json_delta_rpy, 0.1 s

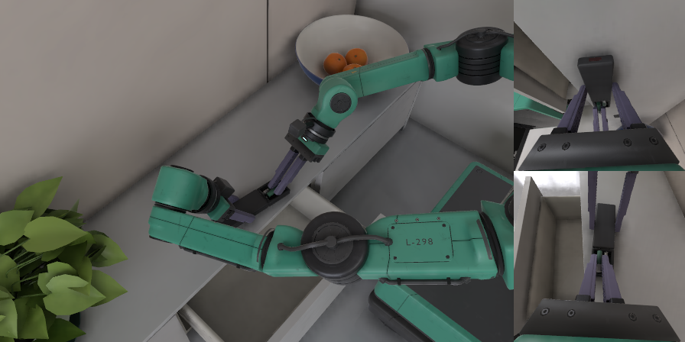R 490 207 294, 11 65 -76, 99 -17 0, 9. L 513 294 281, -9 -52 -85, 99 -17 0, 47. Camera 154 607 1069, 41 -42 -81, -73 -68 -2

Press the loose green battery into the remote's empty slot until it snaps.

{"right": {"position": {"x": 0.2, "y": 0.5, "z": -1.3}, "grip": 0.00}, "left": {"grip": 0.46}}
